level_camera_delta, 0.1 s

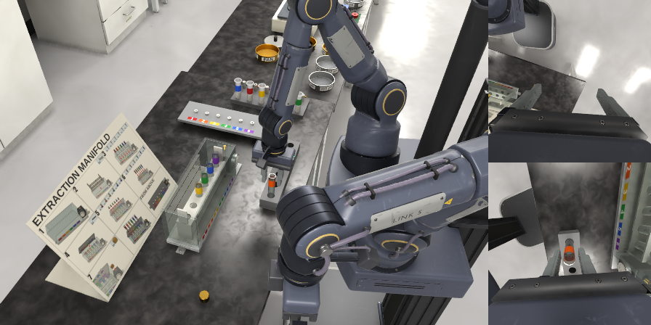R 83 1005 919, 0 100 0, -94 0 33, 34. L 81 684 352, 0 100 0, -8 0 -100, 110. Base. Camera 1115, 0 71 70, 100 0 0

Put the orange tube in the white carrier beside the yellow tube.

R500500500500500500470 L500500500500500500500 B500500500
